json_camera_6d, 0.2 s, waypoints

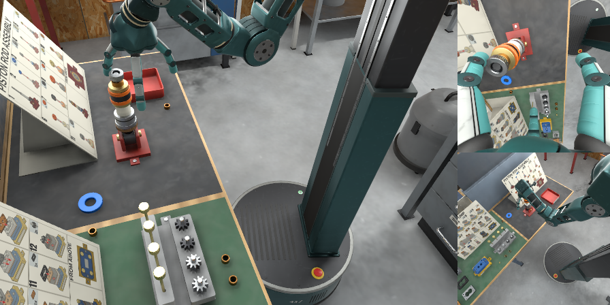R -197 -162 855, -4 69 73, 93 29 -22, 148, tips 0 -87 151, 73 42 153, -73 42 153. Camera 1609, 4 -68 -73
{"arm": {"position": [-0.197, -0.162, 0.855], "rotation": [0.362, -0.668, 0.650, 0.931, 0.289, -0.221], "gripper": 0.148, "thumb": [0.000, -0.087, 0.151], "index": [0.073, 0.042, 0.153], "middle": [-0.073, 0.042, 0.153]}}

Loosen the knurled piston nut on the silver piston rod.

{"arm": {"position": [-0.193, -0.160, 0.854], "rotation": [0.362, -0.668, 0.650, 0.931, 0.291, -0.220], "gripper": 0.139, "thumb": [0.000, -0.079, 0.154], "index": [0.073, 0.042, 0.153], "middle": [-0.073, 0.042, 0.153]}}
